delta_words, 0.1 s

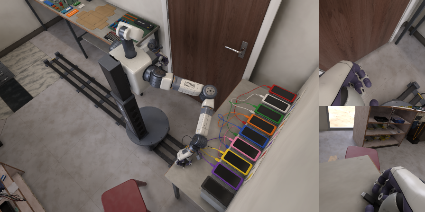R 24 1324 385, 2 93 -37, -100 0 -6, 13, tips 17 27 107, 18 66 108, 6 44 74, -10 40 66, -22 39 60. L -99 1322 1272, -6 74 -67, -76 -46 -45, 14, tips 17 -26 106, 17 -67 108, 7 -43 74, -10 -40 66, -21 -39 60. Base. Camera 2104, -9 84 54, 99 10 0

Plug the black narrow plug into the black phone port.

R down 6 open 1t500500500i500500500m500500500r500500500l500500500 L right 0 open 1t500501501i500500500m500500500r500500500l501500499 B500500500
